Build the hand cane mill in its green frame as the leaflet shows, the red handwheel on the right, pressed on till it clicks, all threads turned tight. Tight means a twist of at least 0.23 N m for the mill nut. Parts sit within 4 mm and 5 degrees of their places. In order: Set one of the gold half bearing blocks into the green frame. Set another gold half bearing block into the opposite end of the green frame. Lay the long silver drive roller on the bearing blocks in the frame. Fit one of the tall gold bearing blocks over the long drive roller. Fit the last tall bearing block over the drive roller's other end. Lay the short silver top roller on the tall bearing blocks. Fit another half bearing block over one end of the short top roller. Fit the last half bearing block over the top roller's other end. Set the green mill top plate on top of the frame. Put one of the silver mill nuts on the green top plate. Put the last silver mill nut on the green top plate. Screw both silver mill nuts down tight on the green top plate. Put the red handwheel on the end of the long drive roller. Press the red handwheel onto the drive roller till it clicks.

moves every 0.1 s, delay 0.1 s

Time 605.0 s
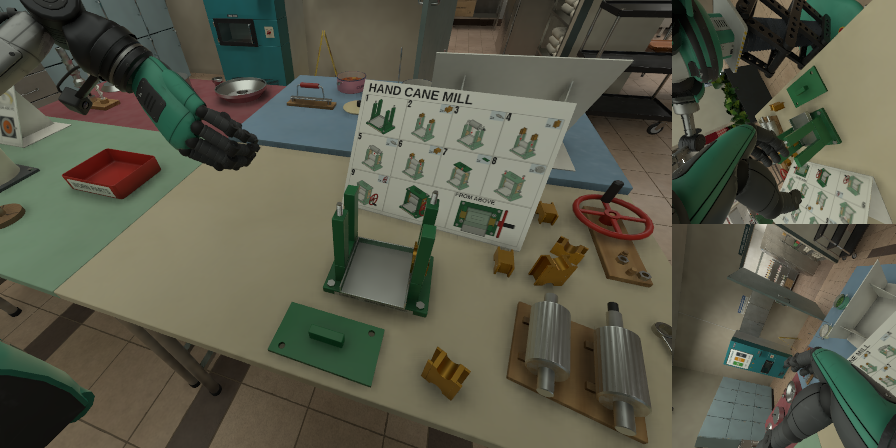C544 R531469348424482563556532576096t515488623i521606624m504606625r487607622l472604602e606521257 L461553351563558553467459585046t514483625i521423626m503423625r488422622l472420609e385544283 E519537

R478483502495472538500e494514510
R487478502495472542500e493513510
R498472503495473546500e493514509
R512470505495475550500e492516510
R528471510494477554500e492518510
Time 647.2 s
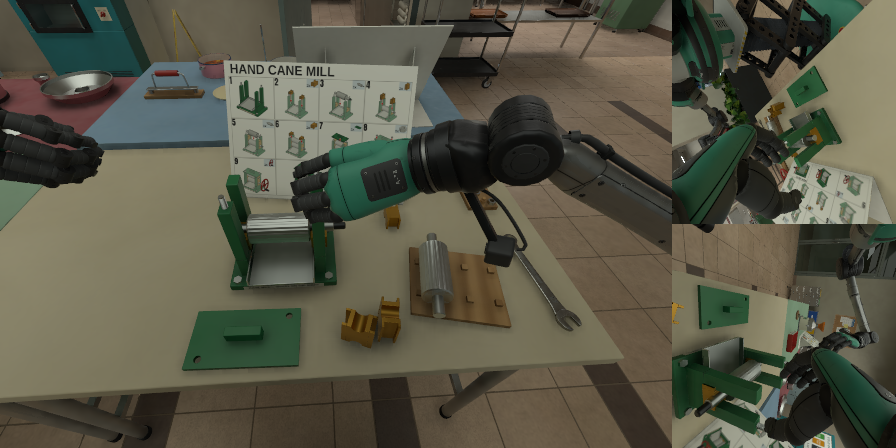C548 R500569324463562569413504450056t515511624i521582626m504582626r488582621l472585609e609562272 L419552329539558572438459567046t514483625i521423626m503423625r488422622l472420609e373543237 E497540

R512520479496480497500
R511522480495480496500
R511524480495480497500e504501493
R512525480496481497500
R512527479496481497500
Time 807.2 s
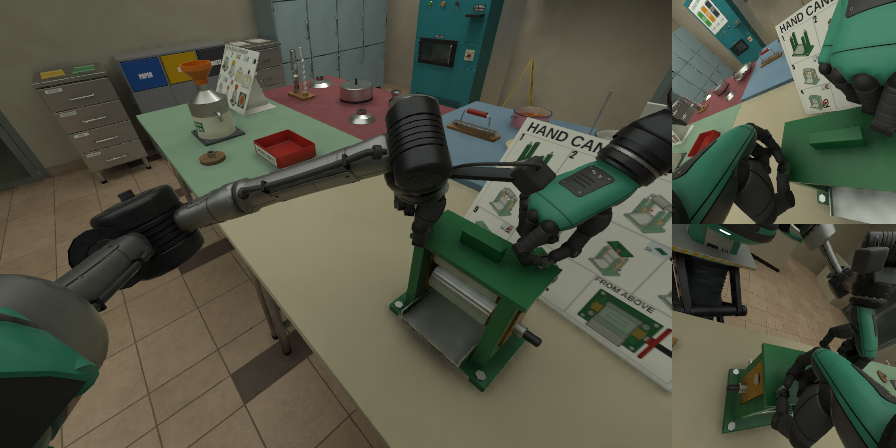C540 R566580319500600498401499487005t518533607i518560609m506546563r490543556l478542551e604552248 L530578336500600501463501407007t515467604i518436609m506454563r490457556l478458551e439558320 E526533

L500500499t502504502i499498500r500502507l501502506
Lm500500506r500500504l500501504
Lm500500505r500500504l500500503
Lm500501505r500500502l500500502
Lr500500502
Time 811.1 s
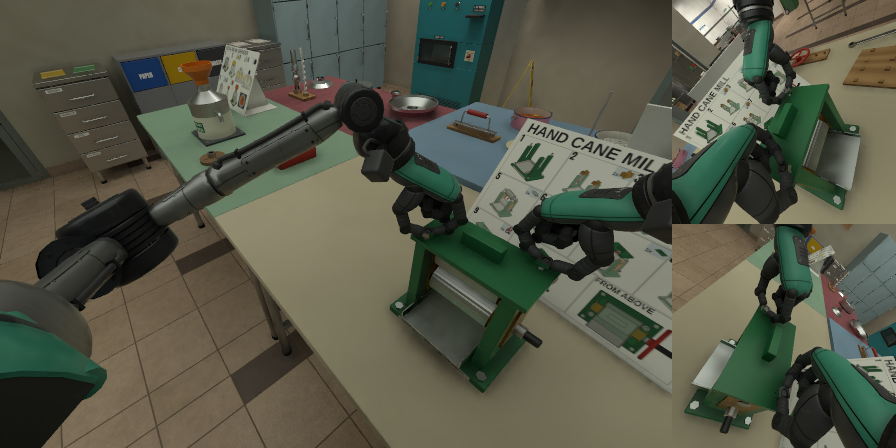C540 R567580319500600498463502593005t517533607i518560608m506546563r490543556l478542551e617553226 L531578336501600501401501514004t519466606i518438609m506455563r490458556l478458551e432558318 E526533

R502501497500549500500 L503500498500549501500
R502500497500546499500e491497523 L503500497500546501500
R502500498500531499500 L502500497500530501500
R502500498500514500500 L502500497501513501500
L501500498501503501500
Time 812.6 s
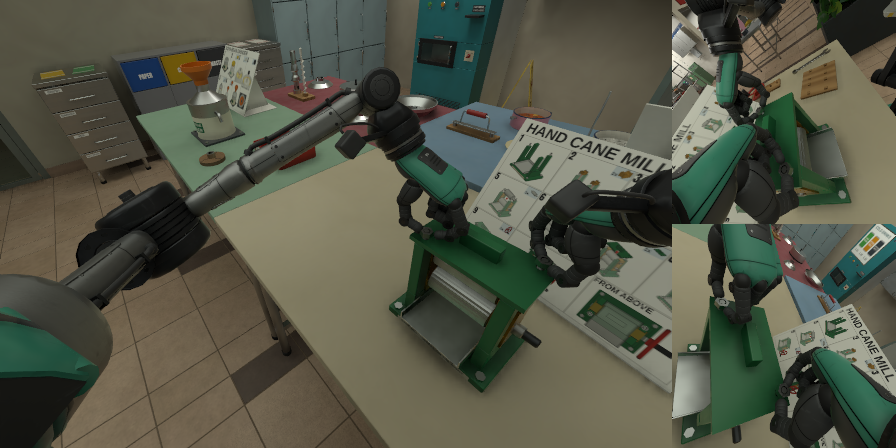C540 R567581318501600497497503600010t518530607i518564609m506546563r490543556l478542551e616552227 L532578336500600501411500546010t519470607i518436609m506455563r490458556l478458551e439558320 E526533

R499498502501442502500r500498507l501498506 L498501499500441500500t499504498i499496499m500502507r501503504l500501504
R499499502501442502500i499500499m500500506r500500504l500499504 L498500499501441500500t499500499i500499500m500501507r500501505l500501503
R498499502501442502500i500499500m500500505r500500504 L499500499501442500500m500500505l501502505
R498499502501443502500m500499505r500500502l500500502 L499500499501442500500i500501500r500500504e515497505
R498498502501443502500r500500502 L499499499501441500500r500500502l501501503
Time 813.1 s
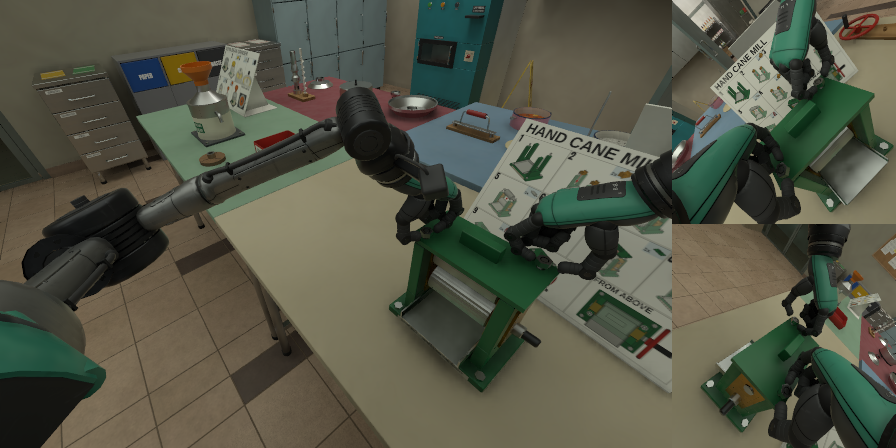C540 R567581318501600497415502553014t517527606i517567607m506544571r490541563l478540557e613554233 L531579336500600500413500450014t518474606i518433608m506457572r490459563l478460556e429558318 E526533

R498499501500447501500r500500502l501500502 L499499499501444500500r500500502
R498499500500465501500 L499499499501463500500m500500501l500500501
R499499500500485500500r500499501e493493512 L499499500501484501500r500500501l500500501
Rr500499501
hold
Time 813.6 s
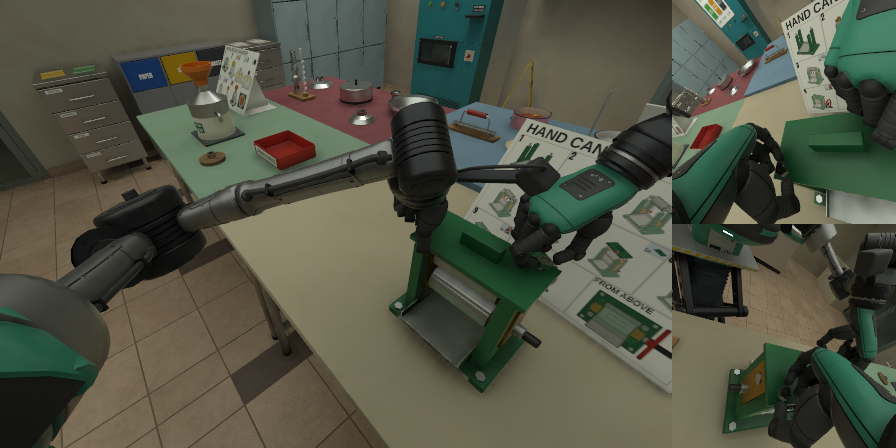C540 R566580319499600498401499485013t518527606i517567608m506543574r490541565l479540559e604552248 L530579335502600501469502405013t518473606i517433608m506457574r490459565l479461559e440558320 E526533

hold
R500500500t500505500i501495500 Lt500495500i501505500
hold
Ri501495500 Li501505500
Ri500495500 Lt500498500i499500500
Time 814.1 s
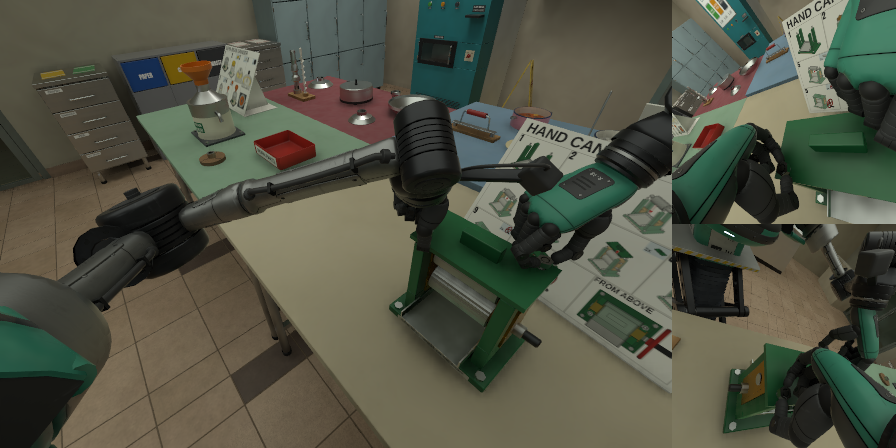C540 R566580319499600498401499485007t518531606i518563608m506543574r490540566l479540559e604552248 L530578335501600501469502405007t518469606i518437608m506457574r490460566l479461559e441558320 E526533

Rt500501500i499500500 L500500499t500499500
Rt500497499i500499499 Lt500498500i500499500
Rt501508495i502489494m500500499r500500498l500500499 Lt500497500
Rt502519489i504480487m500500497r500500497l500500497 Lt500497500
Rt503526485i506475482r500500497 Lt500501500i500501500
Rt503525485m500500497r500500497 Lt501491495i502511494m500500498r500500499l500500499
Rt504526483i506473480m500500497r500500497l501501498 Lt502481488i504521487m500500497r500500497l501500497
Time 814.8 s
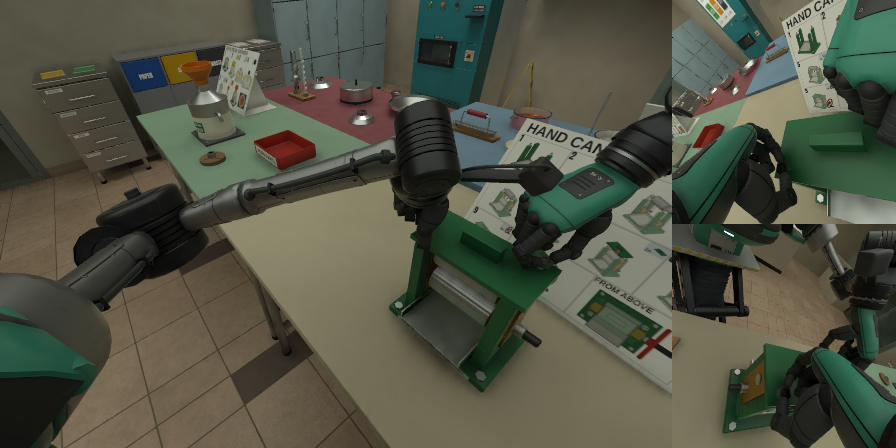C540 R566580319500600498401499485004t517533605i519561608m506543571r490540563l479540556e604552248 L530578335501600501469502405005t518466607i518436608m506457574r490460566l479461559e441558320 E526533

Rm500500497l501501498 Lt504474482i506526482m500500497
R500501500500507500500m500500497r500500497l501501498 L500500500500507500500i505525482m500500497r500500497
R500501500500520500500m500500497l500500498 L500500500500520500500t504474482m500500497r500500497l501499497
R501501500500535500500m500500497r500501497l500500498 L500500501500535500500t504474481m500500497e472496496
R501501500500546500500 L501500501500547500500i506526481m500500497r500500497
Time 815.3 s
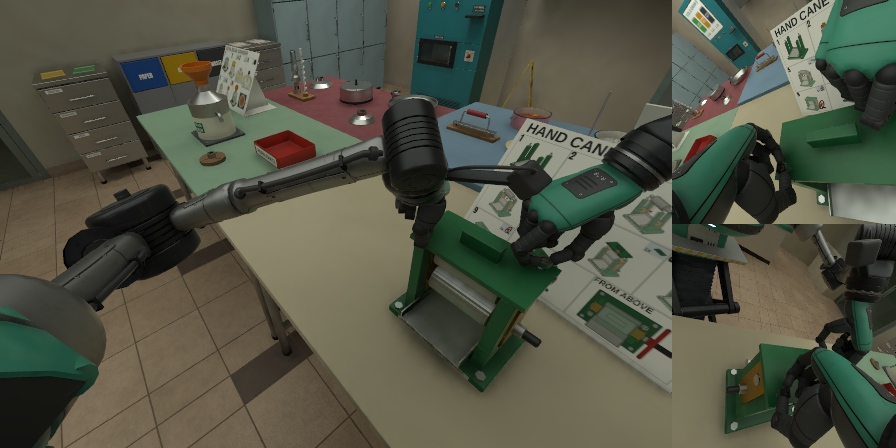C540 R566580319500600498400500502004t518534606i518561609m506544566r490540559l479541553e606552246 L530578336501600501453501412003t517465606i518437608m506457570r490460561l479461555e438558320 E526533

R502501499499552500500m500501497r500501498l500501498 L501501501500553500500m500500497r500500497l500500498
R502501499500554500500 L502501501500556500500
R502501499500555500500 L502501501500556500500m500500497r500499497l500500498
R502501499500555500500i507472478m500501499r500501499e512492476 L502500501500556500500
R501501499500555500500 L503500501500555500500
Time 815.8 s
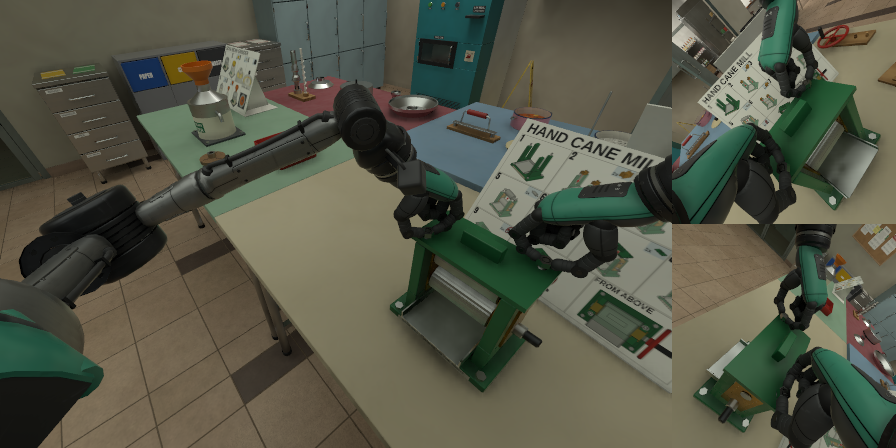C540 R567580318500600498439502579004t518534606i518561609m506545563r490541557l478541551e615553229 L531578336500600501401500484003t517465606i518437608m507457565r490459558l479460552e428557318 E526533

R501501498500554500500 L503500500500556500500m500499498r499499499l500499499
R501501498500554500500t503525482r499501499 L503500500500556499500
R501501498500554500500 L503500499500556499500
R502501499500544499500 L503500499500545500500m500499499r500498499l500499500
R502501499500524499500 L503500499500525501500
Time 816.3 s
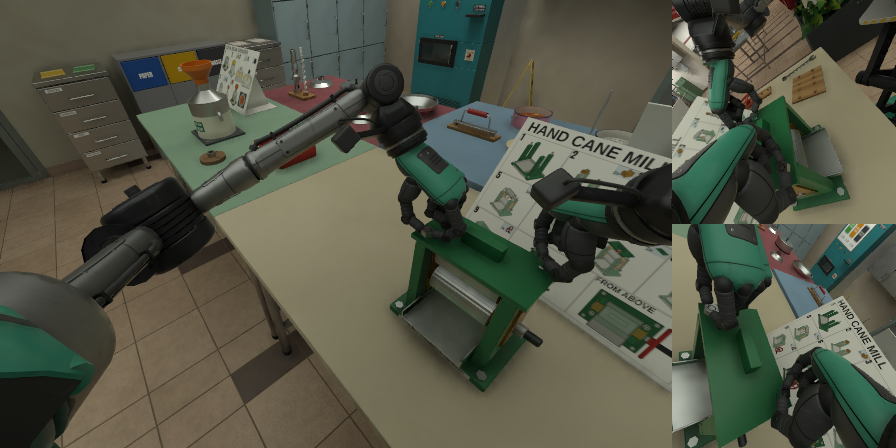C540 R567580318499600499526502596004t518534606i518561609m506545563r490542556l478542551e616551229 L531578336501600501429501570004t518465606i518438608m507456563r490458556l479459551e443557321 E526533

hold
hold
hold
R502501499499503500500t501514492i503484491 L502500498501502500500t502485492i503515492
Rt499500500i500499500 L502500498501503500500t500499500i500501500
R502501499500493500500t500499500i499501500 L502500499500493501500t500501500i500499500e493498500
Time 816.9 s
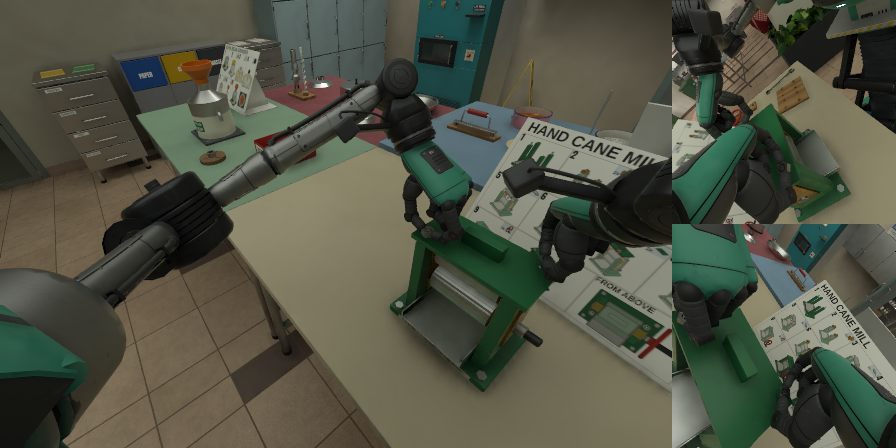C540 R567580318500600499540501592004t518534606i519561609m506545563r490542556l478542551e614551234 L531578336501600501440500580004t518466606i518438608m506455562r490457556l478458551e450555321 E526533

R501501500500478500500t500498500i498502500 L501500499500478501500t500501500i500497500
R501501500500462501500t500498500i499503500 L499500500500460501500t500502500i500497500
R500500500500450501500t500497500i499503500e509498477 L498500500500448500500t500502500i500496500
R500499501500445501500t499494501i499505499m500499504r500500503l500499502 L498500500500442500500t500503499i499497500
R500498502501444501500t499496500m500498507r500499504l501498505 L498499499500441500500t500503499
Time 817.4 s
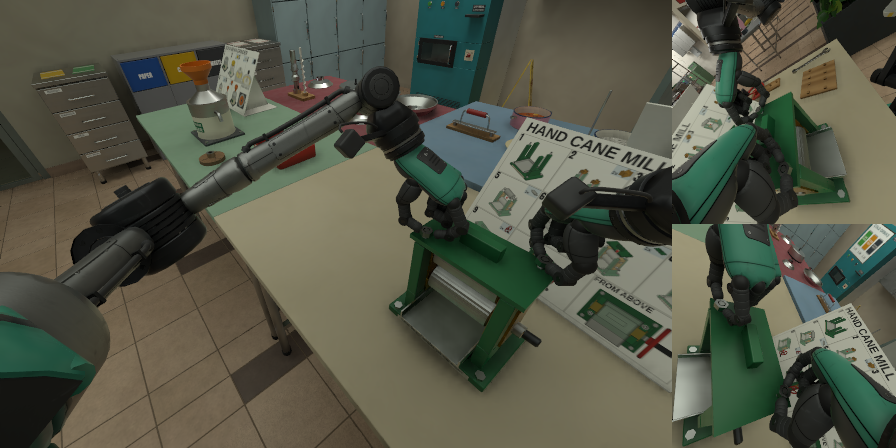C540 R567580318500600497498503600009t518531606i518564609m506545563r490542556l478542551e616551227 L531578336500600501411500545009t518469607i518435608m506455562r490457556l478458551e438557320 E526533

R500499502501444502500i500502499m500499508r500498507l500499504 L499501499500441500500
R500499502501444502500i500499500m500499507 L499500499501440500500m500501504r500501502l500501502
R499499502501444502500i500499500m500500505r500500504l500500502 L499499499501440500500m500501506r500502506l500501503
R498500501500444502500r500500502 L499499499500440500500r500501504l501503504
R497499501500444501500r500500502 L500499499500441500500m500500506r500502506l501501505
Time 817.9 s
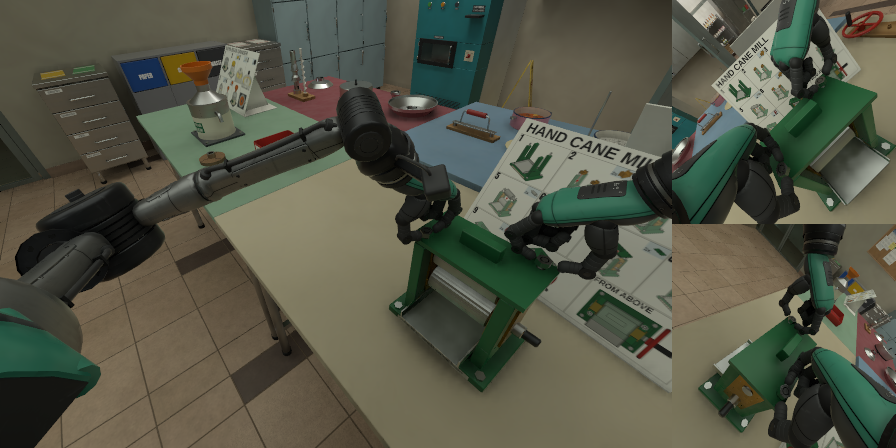C540 R567580319501600498417502556013t517527606i517567608m506543573r490540563l478540556e614553232 L530579336500600501415500448013t518472606i517433608m507456566r490458558l478459553e428556318 E526533

R497500501500448501500r500500502l500500502e476493540 L500499499501444500500t499501500m500500506r500501505
R498499500500466501500r500500502 L500499499502463500500l500500503
R500499500500485500500 L499499500501484501500m500500503
L499499500r500500501l500500502
hold
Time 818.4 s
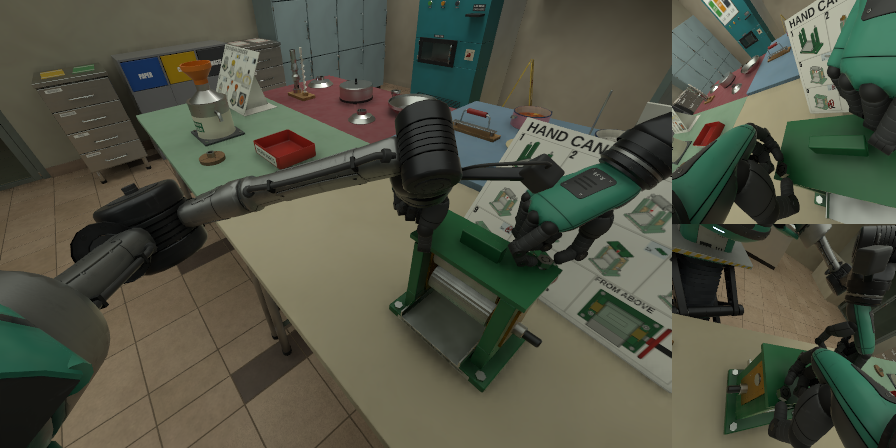C540 R566580318499600498400499490013t517527606i517567608m506543574r490540566l478540559e605551247 L530578335502600501471502404014t517473606i517433608m507456573r490459565l478461558e441556320 E526533

Rl501499501
Rt500505500i501495500 Lt501495500i501506499
R500500500
Ri500495500 Li501505500
Rt500502500i500495500 Lt500498500i501505500
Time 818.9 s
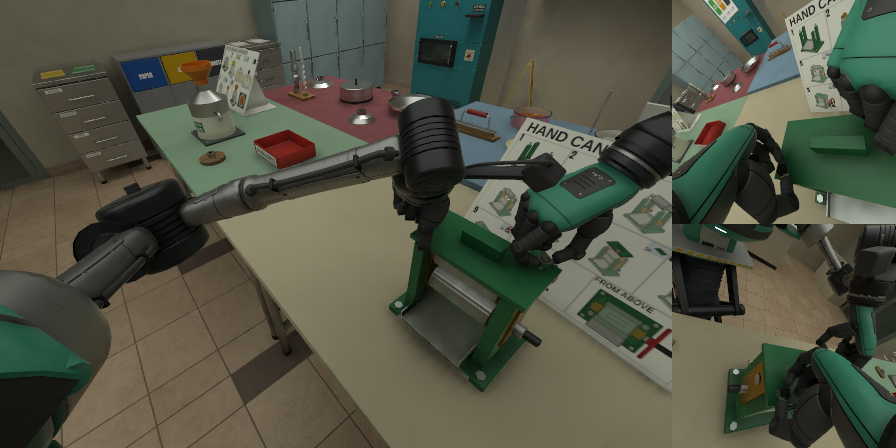C540 R566580319500600498400500490008t517530606i518563608m506543574r490540566l479539559e605551247 L530578336501600501472501404008t518470606i518437608m507456574r490460566l478461560e441556321 E526533

Ri500499500 Li500499500
Rt500498500i500499499
Rt501508495i502490494m500500499r500500498l500500499 Lt501492496i502510495m500500499r500500499l501500499
Rt502519489i504480487m500500497r500500497l501500497 Lt502482490i504521488m500500497r500500497l501500497
Rt504526484i506475481 Lt503475483i505526481
Ri506475481m500500497r500500497l501501497 Lm500500497r500500497
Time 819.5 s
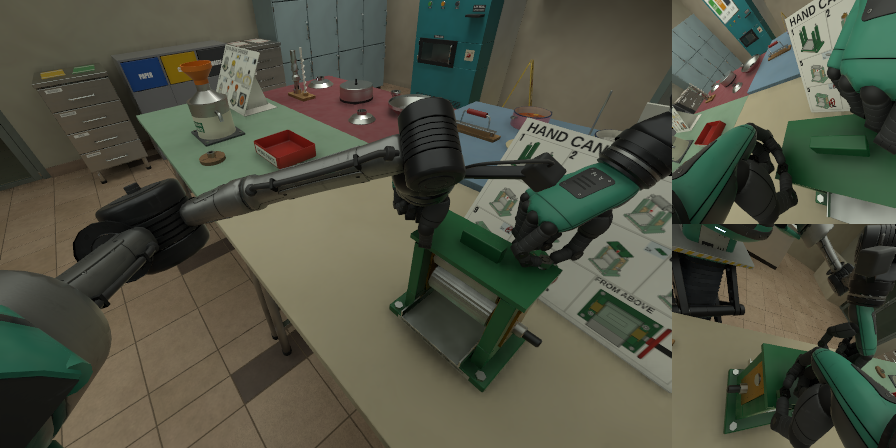C540 R566580319500600498400500490004t518533605i519561608m507543572r490540564l479539558e605551247 L530578336501600501471501404005t518467606i519439608m507456572r490460564l479461558e441556320 E526533

R501500499500508500500t504526483i506473480m500500497r500500497l501500497 L500500499500507500500t503474482i506527480m500500497r500500497l500500498
R501500499500520500500m500500497 L500500500500520500500m500500497l500500498e482496498
R501500499500534500500m500500497r500500497l500500498 L500501500500535500500m500500497r500500497l501499498
R501501499500545500500i507472479m500500497l500500498 L501501501500547500500m500500497r500500497l501499498
R502501499500551500500 L501502501500554500500
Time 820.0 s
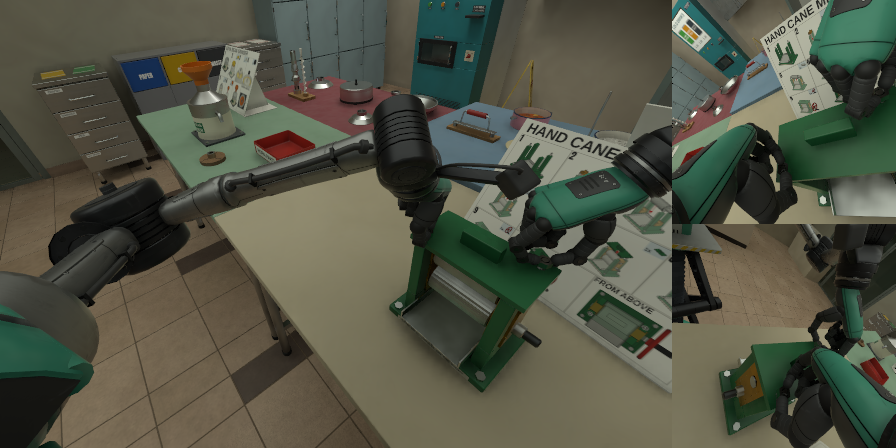C540 R566580319500600498403501522004t519534606i518561608m507544567r490540560l479539554e609552242 L530578336500600501442501418004t519466606i518439608m507456568r490460560l479460555e436555320 E526533

R502501498500553500500m500500497r500501497l500501498 L501502501500557500500i507528479m500500497r500499497l500500498
R501501498500553500500e515492470 L502502501500557500500
R501501498500553500500 L502502501500557499500
R501501498500552500500t502525482m500501498r500501499l500501499 L502502500500557499500m500499498r499499499l500499499
R501501498500553500500 L502502500500557500500
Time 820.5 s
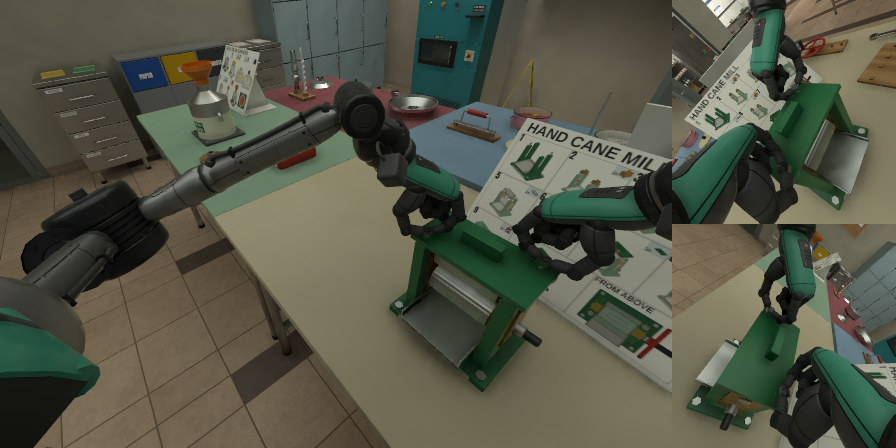C540 R567580318500600498457502590003t519534606i518561608m507544564r490541557l479540552e617551226 L531578336500600501400500501004t519466606i518439608m507456564r490459557l479460552e429556318 E526533

R501501498500553500500 L502502500500557500500
R501501498500553499500i507472478m500501500r500501499l500501500 L502502499500557500500r500498499l500499499
R501501499500542499500 L502501499500546500500
R501501499500523500500 L502501499499525500500e522493503
hold
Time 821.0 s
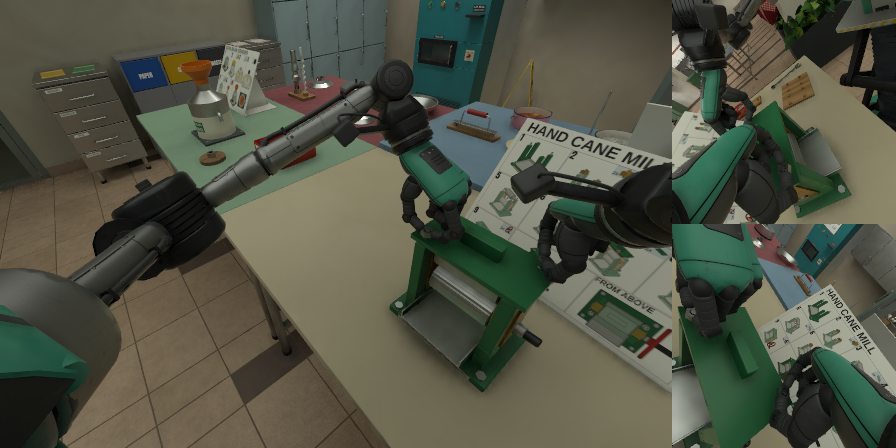C540 R567580318500600499536501593004t520534606i518561608m507545563r490542556l478542551e615550232 L531578336501600501437500577004t519466606i518439608m507455563r490457556l478458551e447555321 E526533

hold
hold
R501501500499503499500t500514492i504484491 L501501499500503501500t500486492i503516491
Rt499500500i500499500 L501501499500504501500t500499500i500501500
R501501500500493500500t500499500i500501500 L501502499500493501500t500501500i499499500
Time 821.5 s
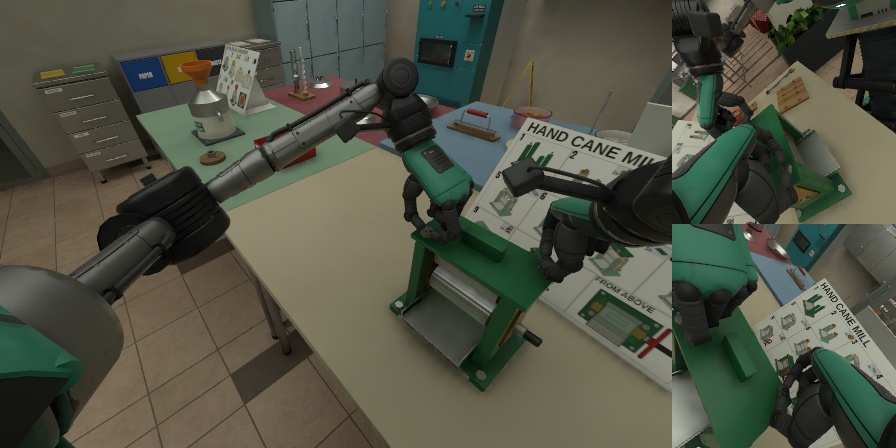C540 R567580318500600498540502591004t520534606i518561608m507545563r490542556l478542551e614550233 L532578336501600501440500580004t519466607i521440609m507455563r490457556l478458551e449554322 E526533

R501501500500478501500t500498500i500502500e508497483 L500502500500478500500t501502500i497497500
R501501500500462501500t500498500i500503500 L499501500500461500500t501502500i499497500
R500499501501450501500t500497500i500503500 L498499500500449500500t501503500i499497500
R500499501501444501500t499495501i500505499m500499504r500500503l501498502 L498499499500442500500t500505499i499496499m500501504r500502504l500502503
R499498501501443501500t498496500i499504499m500498507r500499504l500499503 L498499499500441499500t499505499m500501506l500501503
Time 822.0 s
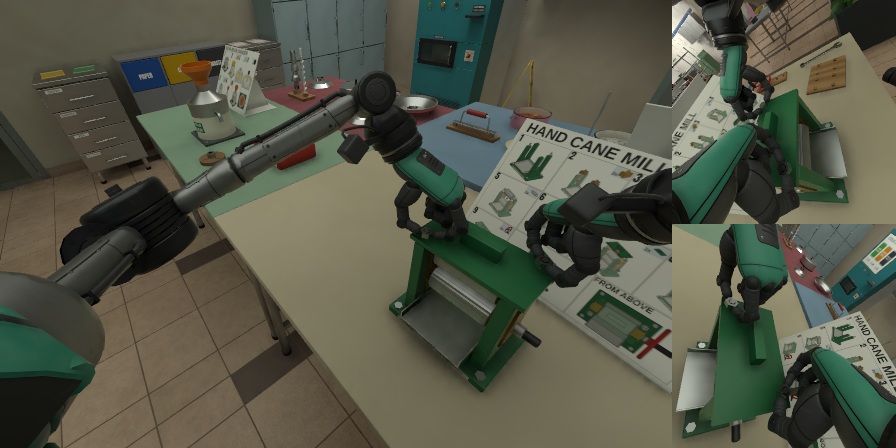C540 R567581318500600497487503599010t520530606i518565609m507545563r490542556l478542551e617550227 L531579336500600501407500537010t519470607i518436609m507455563r490457556l478458551e438556320 E526533

R500498502501443502500i500502499m500498507r500497504l501498506 L499500499500441499500t498502500r500502507l501502506
R499499502501443502500i500499500m500499507r500499505l500500504 L499500500500441500500m500500506r500500504l500500504
R499499502501443502500t499500500l500500502 L499499499500441500500m500500505r500500504
R498499502501443502500m500501503r500500504l500500502 L499499499500441500500m500500505r500500502l500500502
R498499501501443501500e477496543 L500499499501441500500r500500502
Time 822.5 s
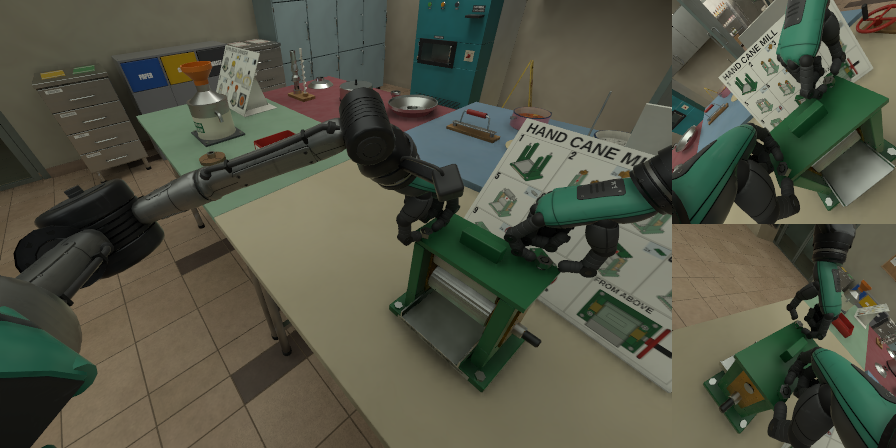C540 R567581319500600498411501545013t518527606i518567608m507543573r490541563l478540556e614552233 L530578336500600500420501440014t517473607i517433608m507456572r490459563l478460557e428555318 E526533

R497499501500447501500m500500501 L500499499501445500500r500500502e539498509
R498499500500465500500r500500501l500500501 L500499499501463500500i500501500l501500501
R499500500500485500500 Lr500501501
Lr500501501l500501501
Ll500501501
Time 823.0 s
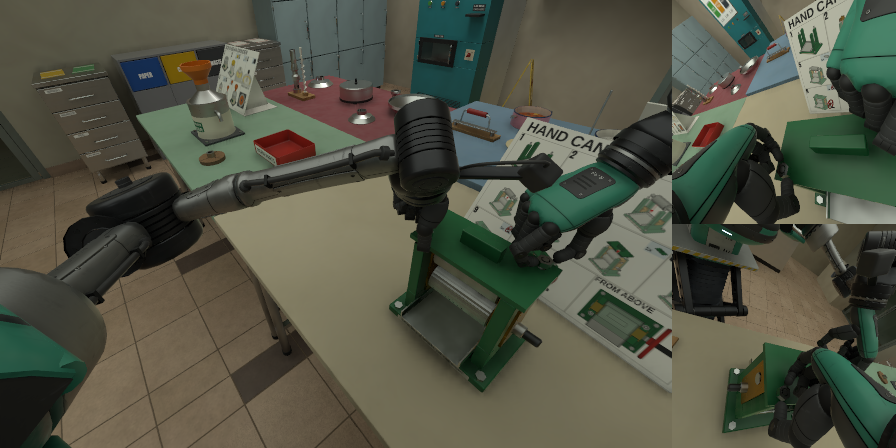C540 R566580319499600499401499486013t517527606i518566608m507543574r490540565l478540559e605550247 L530578336502600501470502405013t517473607i517434608m507456574r490459566l479460559e440554321 E526533

Rl501499501 L500500500500500501500
Rt500505500i500495500 L500500500t500495500i500505500
hold
Ri500495500 Li500505500
Rt500502500i501495500 Lt500498500i500505500
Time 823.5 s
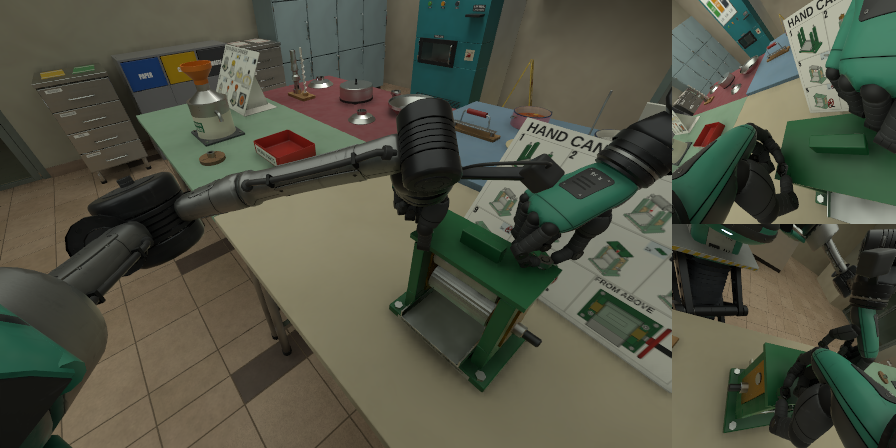C540 R566580319500600498401499486007t517531607i518563608m507543574r490540566l479539560e605550248 L530578336501600501470501405007t517469607i518438608m507456574r490460566l478461560e440554321 E526533

Ri500500499 Lt500498500i500500499
Rt500502498i501495497 Lt500501499i500501499
Rt502513492i503485491m500500498r500500498l500500498 Lt501492495i502511494m500500499r500500498l501500499
Rt503522486i505477485m500500497r500500497 Lt502481489i504520488m500500497r500500497l501500497
Rt504525484i506475482m500500497l501500497 Lt504475484i506526481
Rt504527483i506474482m500500497r500500497 Lm500500497r500500497l501500497
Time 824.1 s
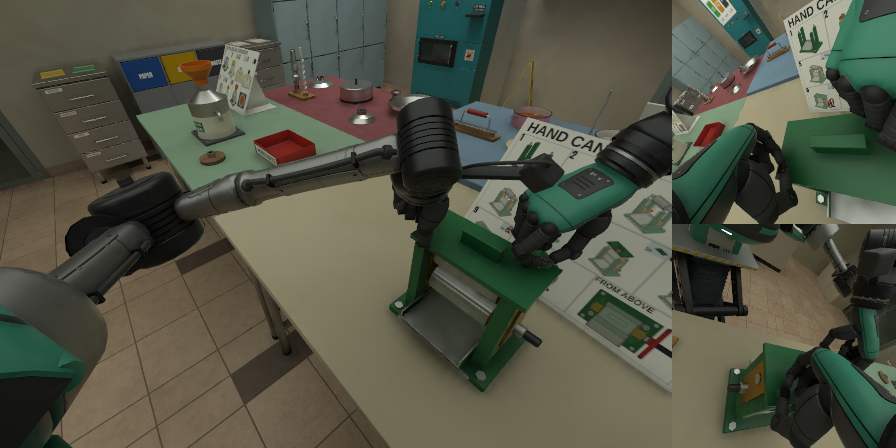C540 R566580319500600498401500487004t517532606i519560607m507543572r491540564l479539558e605550247 L530578336501600501470501405005t518467606i518439608m507456572r490460564l479461558e440554321 E526533

R501499499500507500500t504527482i506474481m500500497r500500497l501501497 L500500499500507500500t503474483i506527480m500500497r500500497l501500497
R501500500500520500500m500500497 L501500500500520500500i506527479m500500497
R501500500500534500500i506473480m500500497r499500497l500500498 L501501500500535500500m500500497r500500497l500500498
R502500499500545500500m500500497r499500497l500500498 L501501500500547500500m500500497r500500497l500500498
R502500499499552500500e522499461 L502501500500554500500
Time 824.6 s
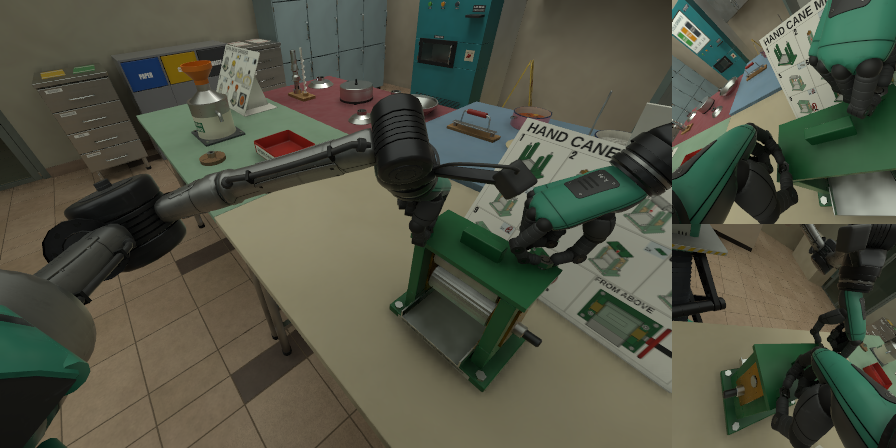C540 R566580319500600498402500518004t517533607i518561608m507543567r490540560l479540554e609552242 L530578336501600501441501419004t519466606i518438608m507456568r490460560l479461554e435554320 E526533

R502501499499554500500i506473479m500500497r500501498l500501498 L502501500500556500500m500500497r500499498l500499498
R502501498500554500500 L502501500500556500500
R502501498500554500500 L502501500500556500500
R502501498500554500500m500501499r500501499l500501499 L502502499500556500500i507528478m500499498r499499499l500499499
R502501497500554499500 L502502499500557500500
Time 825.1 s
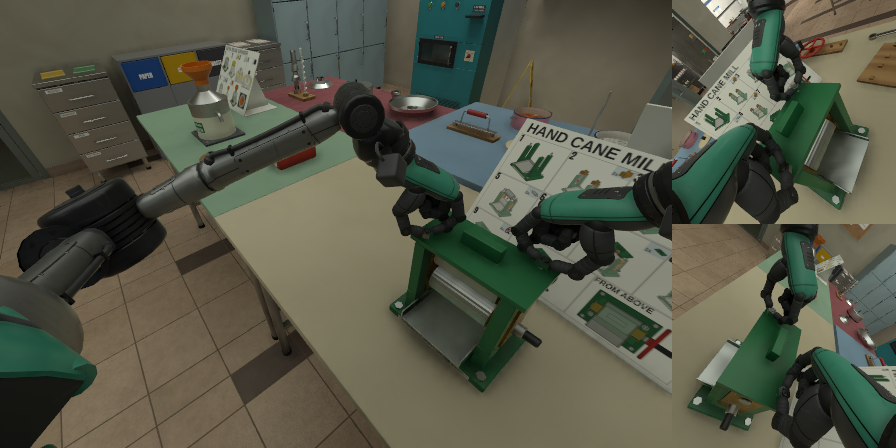C540 R567580319500600498455502589004t517533607i518561608m507543564r490541557l479541552e617550226 L531578336500600501400500501004t520466606i518439608m507456564r491459558l479460552e428554318 E526533

R501501497500554499500 L502502498500557500500
R501501498499554499500m500501499r499502499 L502502498500557500500t501475483r500499499l500499499
R501501498500543500500e491497523 L501501498500545500500e538493505
R501501498500524499500 L501501498499525501500
L500501498500508501500
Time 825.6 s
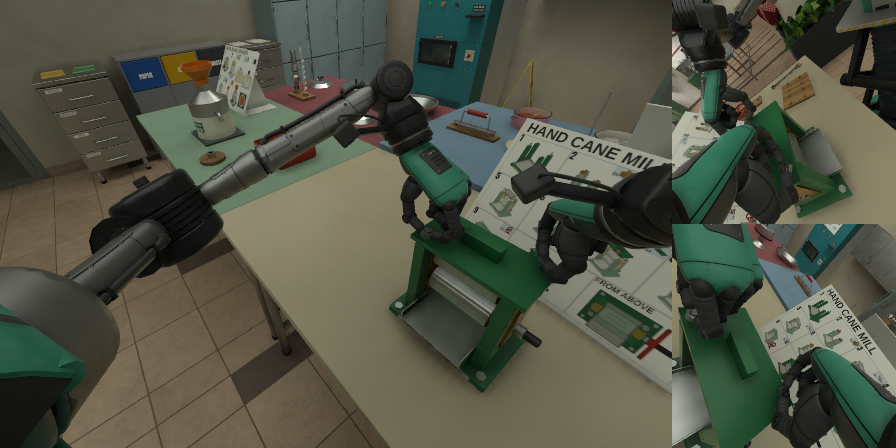C540 R567580318499600499536501593004t517534607i518561608m507545563r490543556l478542551e615549231 L532578336502600501437500577004t520466606i518439608m507455563r490458556l478458551e446554321 E526533

R502501499
hold
R502501499499500500500t503521487i504478486 Lt500480488i505523484r500499500
R502501499499503500500t501508496i501492496 L500501498500503501500t500493497i502509496
Rt500499500i500501500 Lt500501500i500499500r500501500
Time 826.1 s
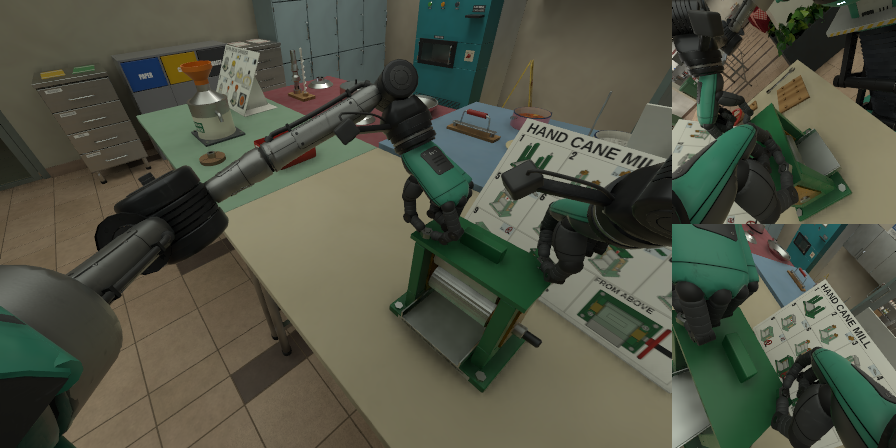C540 R567580318500600499539501592005t518533607i519561608m507545563r490543556l478542551e614548233 L532578336501600501439500579004t520466606i518439609m507455563r490458556l478458550e448553322 E526533

R501501499500493500500 L500501499500493501500t500501500r500501500
R501501499500478500500t500498500i500503500 L499501499500478501500t500502500i499497500
R501500500500462501500t500497500i500503500 L499501500500461500500t500502501i499497500
R500500501500450501500t499494500i499505499m500499502r500499501l500499501 L499500500500449500500t500505500i499495499m500501502r500500501l500501501
R500499501500445501500i499504499m500499506r500499502l500499504 L498500500500442500500t499505500m500501505r500501504l500501503e456499492
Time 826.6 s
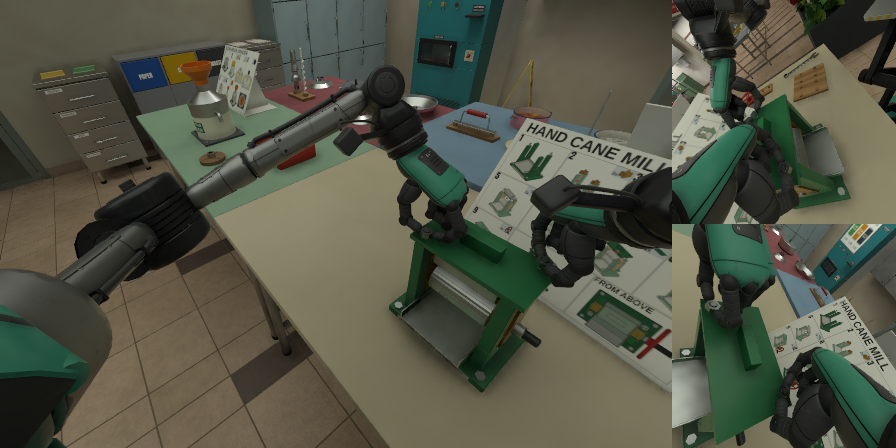C540 R567581318500600498507502600009t518530607i518564608m507545563r490543556l478542551e616549229 L531579336500600501416499554009t519469607i517436609m507455563r490458556l478458550e442555321 E526533

R500499501501444501500t499498500r500498506l500499503 L498499499500441499500t498505500i500498500m500502507l501502506
R500499502501443501500i499500500m500500506r500499504l501499505 L499500499500441499500t498501500i500499500m500501507r500501507l500500504
R499499503501443502500i500499500m500500506r501497504l501499504 L500500499500442499500m500500506l500500502
R499499502500443502500r501498503l501499504 L499499500500442500500r500500504l500500502
R498499502500444502500m500500503r500499503 L499499500500441500500m499500503r500500502
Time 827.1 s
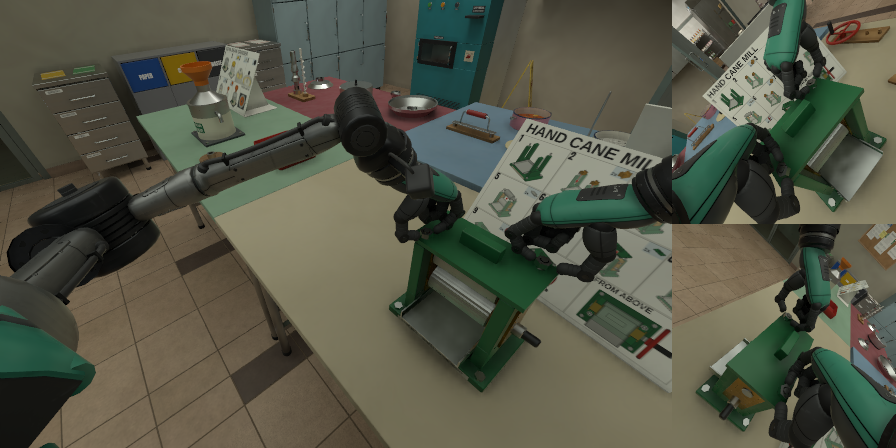C540 R567581319500600498422502563013t517527607i517567608m507544572r490540562l478539557e615551229 L531579336500600501409501459013t517473607i517433608m507457572r490460564l478460556e426554318 E526533

R497499501501444501500e478497541 L499499499500441500500r500500502e530498509
R497499501501448501500m500500501l500500501 L500499498501445500500l500500502
R499499500500465501500r500501501 L500498499501463501500
Rr500501501 L500499500501484501500
R500500499r500501501
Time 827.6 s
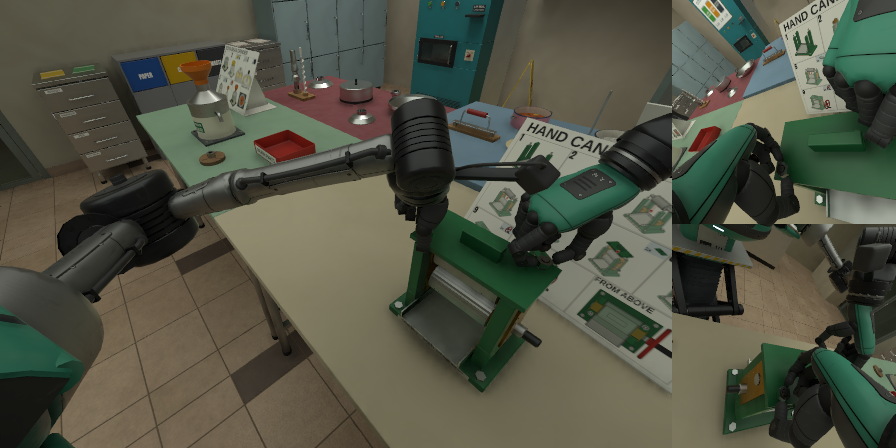C540 R566580319499600498401499489013t517527607i517566608m507544574r490540565l478539559e606550246 L530578335502600501468501405013t517473607i517433608m506457574r490460566l478460559e439553321 E526533

R499500499500500499500r500500501 L499500499l501501501
Rr500500501
hold
Rt501503499i500497500 Lt500497500i500503500
Rt501505499i501495500 Lt500495500i500505500
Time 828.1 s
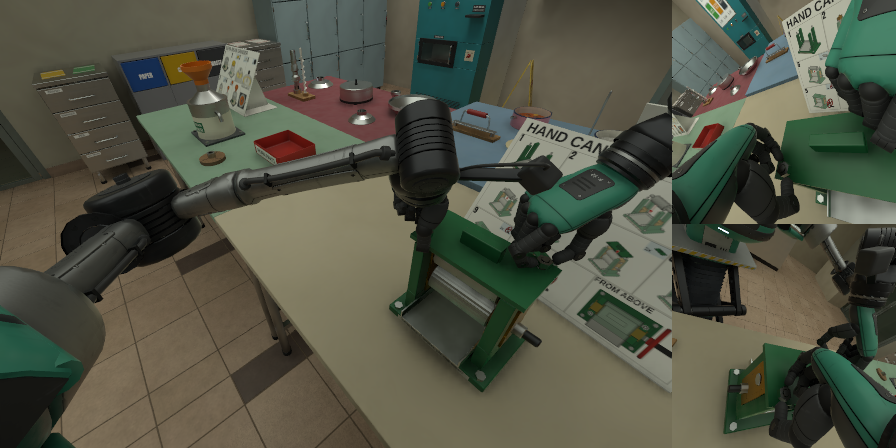C540 R566580319500600498401499489013t517527607i517566608m507544574r490540566l478539560e605550247 L530578336501600501469501405013t517473607i517433608m506457574r490460566l479461560e440553321 E526533

Rt501505500
Ri500495500 Li500505500
Ri500498500 Lt500498500i500505500
Rt500502498i501495498 Li500500499
Rt501513492i503486491m500500497r500500498l501500498 Lt501498498i501505497
Rt503523485i505478484r500500497 Lt502487492i503515491m500500498r500500498l500500498
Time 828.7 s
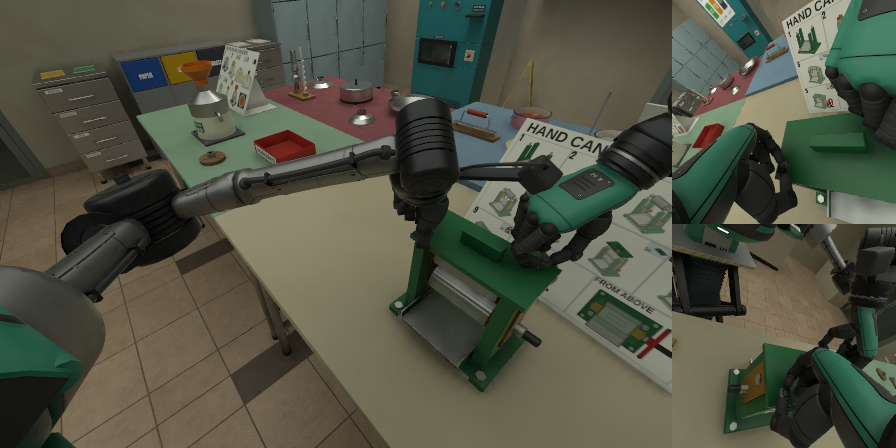C540 R566580319500600498401499489005t518532606i518561608m507544574r490540566l478539560e605550247 L530578336501600501469501405005t517468607i518438608m506457574r490460566l479461560e440553321 E526533

Rt503525484i505476482m500500497l501500497 Lt503478485i505523484m501500497r500500497
Rt503527482i506474481m500500497r500500497 Lt503475484i506526482m501500497l501500497
R500499500500502500500m500500497r500500497l501500497 L500499499500502500500t503474483i506527481m500500497r500500497
R501500500500514500500m500500497 L500500500500513500500m500500497r500500497l501499497
R501500500500527500500i506473480m500500497r500500497l500500498 L501501500500527500500i506527479m500500497
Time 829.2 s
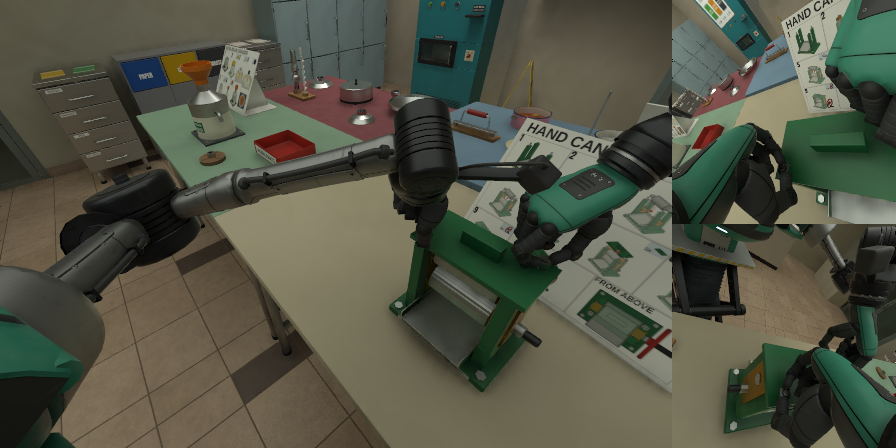C540 R566580319500600498400500491004t518533606i518561608m507544569r490540561l479539555e605550247 L530578336501600501467501406003t518466606i518439608m506457570r490460563l479461556e439553321 E526533

R501500500500541500500m500500497l500500498 L501501500500542500500m500500497r500500497l500500498
R502500500500549500500e522499462 L501501501500551500500m500500497r500500497l500500498
R502500500500552500500t504526481m500500497r500501498l500501498 L502501500500555500500
R502500499500553500500 L502501500500556500500m500500497r500499498l500499498
R502501499499553500500 L502501500500556500500
